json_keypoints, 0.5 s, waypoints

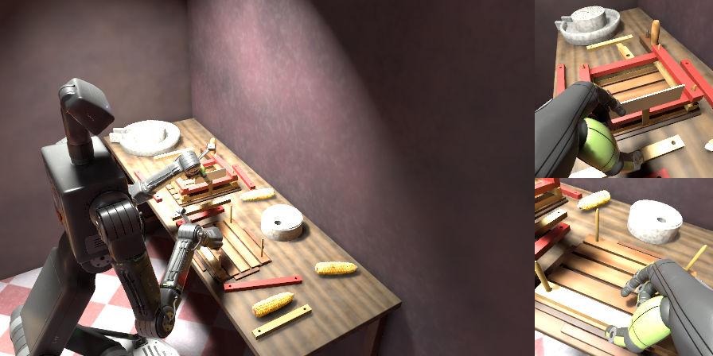R 382 -7 68, 0 44 -90, 100 4 2, 29, tips 16 16 124, 16 76 126, 6 44 66, -10 42 58, -21 39 54. L 520 283 152, 49 0 -87, 1 -100 1, 36, tips 15 -11 124, 15 -81 125, 6 -44 74, -10 -40 66, -21 -39 59. Base. Camera -165 -1171 1175, 48 70 -53, 84 -54 5
{"right": {"points": [382.0, -60.3, 175.8, 357.9, -8.1, 67.7, 406.6, -6.2, 68.7], "thumb": [15.6, 16.0, 124.5], "index": [15.7, 75.8, 125.5], "middle": [6.2, 43.8, 66.2], "ring": [-9.9, 41.8, 58.5], "little": [-21.3, 39.3, 54.4]}, "left": {"points": [462.2, 282.9, 257.0, 520.6, 254.5, 152.3, 520.2, 310.7, 151.8], "thumb": [15.3, -11.2, 124.4], "index": [15.1, -80.9, 125.2], "middle": [6.0, -43.7, 74.2], "ring": [-9.7, -40.4, 66.1], "little": [-20.9, -39.4, 59.3]}, "base": [0.0, 0.0, 0.000]}

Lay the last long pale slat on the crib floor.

{"right": {"points": [397.5, -93.3, 235.4, 379.8, -66.6, 117.1, 427.1, -51.3, 124.1], "thumb": [14.7, 15.9, 124.4], "index": [14.8, 77.5, 125.4], "middle": [6.2, 44.0, 73.1], "ring": [-9.9, 41.7, 63.7], "little": [-21.4, 39.0, 57.7]}, "left": {"points": [437.6, 283.6, 192.9, 495.9, 258.2, 88.0, 495.5, 308.6, 87.7], "thumb": [15.3, -15.5, 124.3], "index": [15.1, -78.0, 125.2], "middle": [6.0, -43.7, 74.8], "ring": [-10.7, -40.4, 66.1], "little": [-20.9, -38.4, 59.3]}}
